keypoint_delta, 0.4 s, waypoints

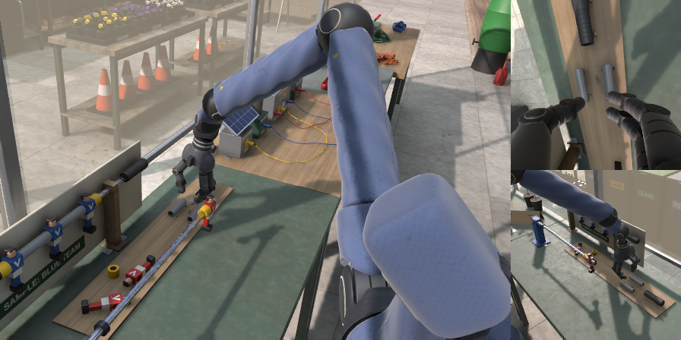R -132 817 1308, -19 98 5, 82 19 -53, 36, tips 0 -30 177, 15 28 178, -15 29 178. Base. Camera 1739, 5 48 88, 100 -10 0

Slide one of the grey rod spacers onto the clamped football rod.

R434513540534514477556494496t500500500i500500500m500500500 B500500500
